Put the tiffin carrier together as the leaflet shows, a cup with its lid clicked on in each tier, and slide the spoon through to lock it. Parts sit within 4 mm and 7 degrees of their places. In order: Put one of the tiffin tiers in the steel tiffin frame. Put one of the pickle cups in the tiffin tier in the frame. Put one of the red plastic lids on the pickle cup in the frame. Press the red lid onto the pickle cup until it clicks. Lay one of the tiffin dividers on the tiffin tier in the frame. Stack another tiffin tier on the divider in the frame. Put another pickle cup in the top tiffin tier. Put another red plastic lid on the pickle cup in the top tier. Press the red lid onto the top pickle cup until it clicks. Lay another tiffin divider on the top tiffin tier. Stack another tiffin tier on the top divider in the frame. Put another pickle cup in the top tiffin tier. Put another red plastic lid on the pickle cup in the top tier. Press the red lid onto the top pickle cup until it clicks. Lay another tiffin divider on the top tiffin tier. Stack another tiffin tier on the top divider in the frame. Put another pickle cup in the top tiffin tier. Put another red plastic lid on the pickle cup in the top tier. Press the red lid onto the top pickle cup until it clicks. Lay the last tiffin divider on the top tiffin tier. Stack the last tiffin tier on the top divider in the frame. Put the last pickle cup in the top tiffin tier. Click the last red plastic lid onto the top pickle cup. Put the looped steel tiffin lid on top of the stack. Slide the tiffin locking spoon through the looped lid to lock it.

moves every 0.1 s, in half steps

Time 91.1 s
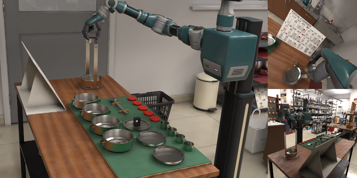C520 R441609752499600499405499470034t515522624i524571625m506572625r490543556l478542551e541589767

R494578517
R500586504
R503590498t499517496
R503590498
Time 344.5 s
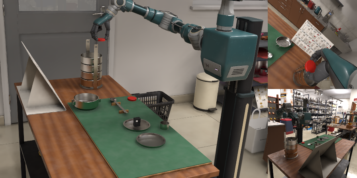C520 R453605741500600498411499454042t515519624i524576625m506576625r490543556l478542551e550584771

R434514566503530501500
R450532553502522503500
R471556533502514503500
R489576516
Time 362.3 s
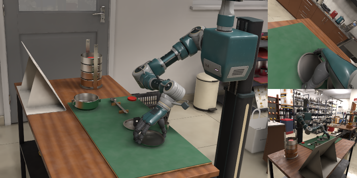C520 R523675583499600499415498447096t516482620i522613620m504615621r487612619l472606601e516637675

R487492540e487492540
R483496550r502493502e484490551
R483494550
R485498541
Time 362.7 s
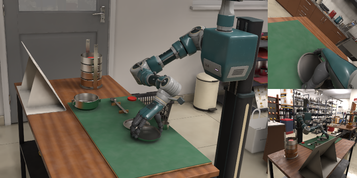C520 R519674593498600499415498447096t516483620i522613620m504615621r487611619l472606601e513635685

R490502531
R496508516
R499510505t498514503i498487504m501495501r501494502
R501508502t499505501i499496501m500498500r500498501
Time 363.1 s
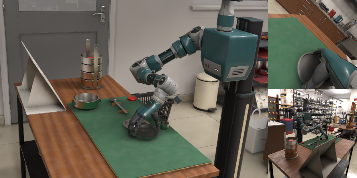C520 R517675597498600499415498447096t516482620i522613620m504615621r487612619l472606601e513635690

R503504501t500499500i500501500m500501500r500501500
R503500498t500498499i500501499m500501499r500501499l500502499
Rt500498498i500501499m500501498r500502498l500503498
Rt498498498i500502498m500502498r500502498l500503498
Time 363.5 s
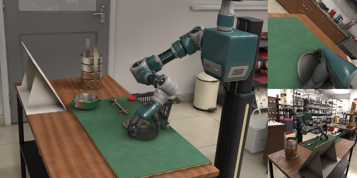C520 R517676597498600499415498447096t517480619i522615619m504617619r487613618l472607600e513636690

Rt499496497i500505496m500505496r500506496l500505496
Rt499495497i500504497m500503498r501506496l501505496
Rt498496498i499502499m500501500l501505496
Rt500498499i499500500
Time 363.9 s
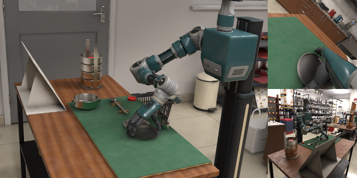C520 R517676597498600499415498447096t515475615i522620616m504621616r488620614l473612597e513636690

Rl499505496
hold
hold
R502502499504500500500
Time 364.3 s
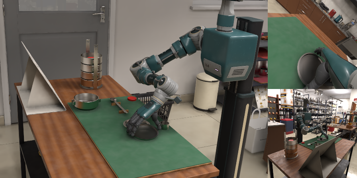C520 R517676597498600499415498447096t515474615i521619616m504620617r488620613l472616593e513636690

R502502499508500502500
R503502498512500505500
R501504497512500505500
R501504497511500503500
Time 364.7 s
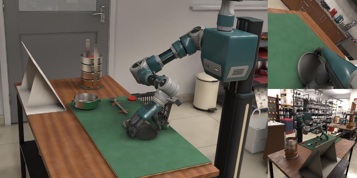C520 R517676597496600506415500447096t515474615i521619616m504620617r488620613l472617593e513635686

R502502499509500504500
hold
R502500499
hold
Rt500502501i500499500m500498500r500498501l500499501
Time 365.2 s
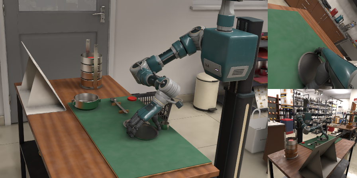C520 R517677598495599510415501447096t515474615i521619616m504620617r488620613l472617593e513635684

Rt500506503i500497502m500497501
Rt500503502m500497502r500497502l500498502
Rt500504502i500499501m500499501
Rt500511504i500495502m500497501
Rt501518505i500491503m500495501r500497502l500496503
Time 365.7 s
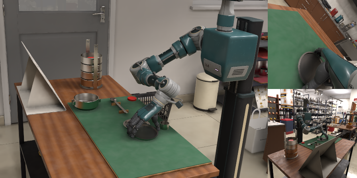C520 R517677598495599510415501447096t515481618i521616618m504617619r488617615l472614595e513635684

Rt501517505i500491503m500494501r500496503
Rt500516505i499490504m501493502l500496503
Rr500497501
Ri499489504m501493502r500496501
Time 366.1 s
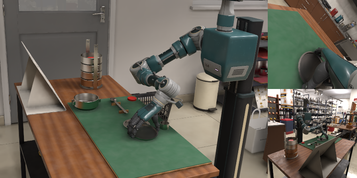C520 R517677597495599510415501447096t516483620i521616618m504616619r488614618l472610598e513635684

Rt499516504m500493502
hold
Rr500499500
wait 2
R502478499
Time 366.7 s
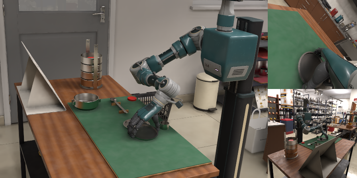C520 R517676598495599510415501447096t515483620i521615618m503615619r488613618l472609599e513635684

R503452501e486476492
R500420504
R495404515500502500500
R481408539
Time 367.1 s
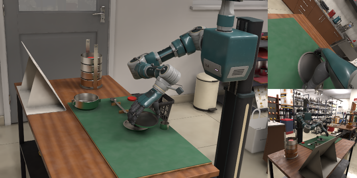C520 R516660600495599510415501447096t515483620i521615618m503615619r488613617l472609599e509629684

R470424564500504500500
R462440585e482464585
R459448591497504499500e489464597
R457452592497504499500e496466604
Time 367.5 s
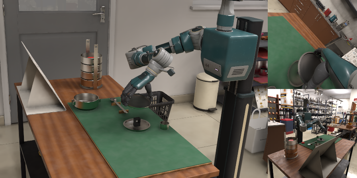C520 R507647618495600508413500450096t515483620i521615618m503615619r488613617l472609599e506621700

R459456591499504498500e505468604
R457454592500506500500e512464604
R458454594
R458454594498504501500
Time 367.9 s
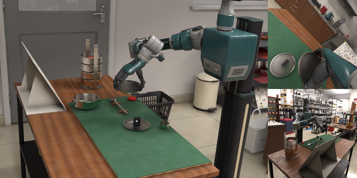C520 R498638638496600508412500452096t515483620i521615618m503615619r488613617l472609599e508614722

R458454594497504499500
R457454592499506498500
R457454592500506500500t499515504i499489504m501493502r501498501
R457454592498506501500
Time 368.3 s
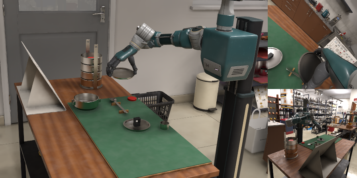C520 R488628658496600506410499456096t515483620i521614618m504615620r488613618l472609599e517606743

R458454594
R458454594500504500500
R457454592499506498500
R457454592497506499500
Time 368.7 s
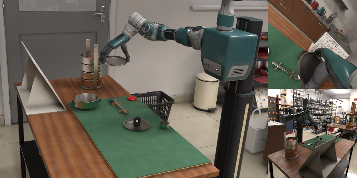C520 R478618678497600504409499459096t515482619i521614618m504615620r488613618l472609599e529597758

R458454594498504501500
R458456594498504501500
R458456594498506501500
R458458594498506501500
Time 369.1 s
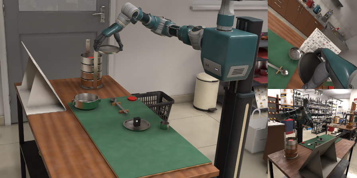C520 R468609698497600503407498462096t515482619i521614619m504615620r488613618l472609599e540590766

R456462595497506499500
R455468598
R455474598500504500500
R456484600500506500500
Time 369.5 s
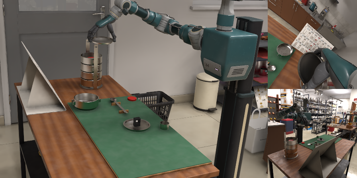C520 R458603719498600501406498465096t515482619i521614619m504615620r488613618l472609599e545587769

R456490600498506501500
R456494602498506501500
R455496601498506501500
R456500595498504501500
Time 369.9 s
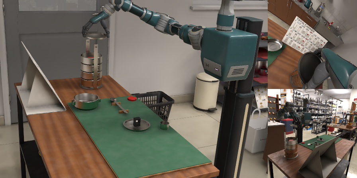C520 R448602741498600499405497469096t515482619i521614619m504615620r488613618l472609599e545587769

R462504585498504501500
R474516562500504500500
R484526537
R496524516t501515504i498490503m501494501r500498501
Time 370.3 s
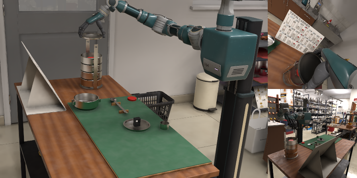C520 R442607753498600498404497471096t515482619i521614619m504615620r488613618l472609599e542589768

R502514503
R503506498
hold
hold
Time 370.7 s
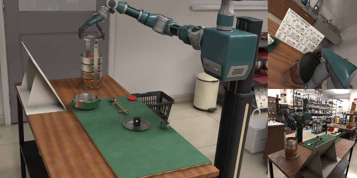C520 R442608753498600498404497471096t516482619i521614618m504614620r488612618l472609599e543588768

hold
hold
Rt498515504i499490504r501498501
R505496497
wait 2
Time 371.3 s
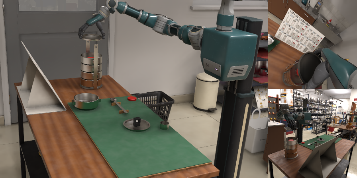C520 R442608753498600498404497471096t515482619i521614619m504614620r488612619l472609599e543588768

hold
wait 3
R504504500497500499500
R504512500495500499500
R505518501495500499500
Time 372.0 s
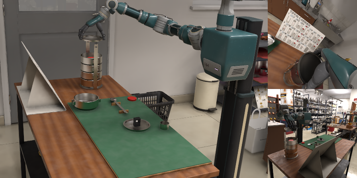C520 R442610753498600496404497471096t515482619i521614619m504614620r488612619l472609599e543588768

R504524500496500500500
R504530500
R503536498
R502548499
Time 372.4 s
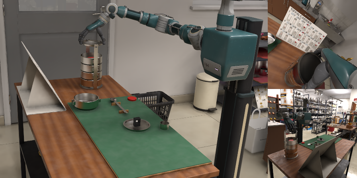C520 R442617753498600495404497471096t515482619i521614619m504614620r488612619l472609599e546587770

R502558499
R502554499
R503542498
R503524498500500500500
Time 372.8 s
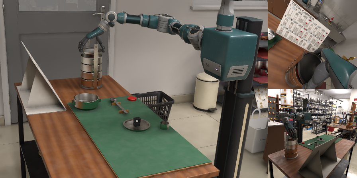C520 R442628753498600495404497471096t515482619i521614619m504614620r488612619l472609599e547586770

R503510498
hold
hold
hold
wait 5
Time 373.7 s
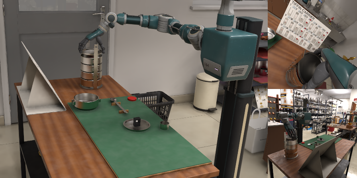C520 R442629753499600494404497471096t515482619i521614619m504614620r488612619l472609599e547586770

R502506499
R499514498
R499516498
R501512497
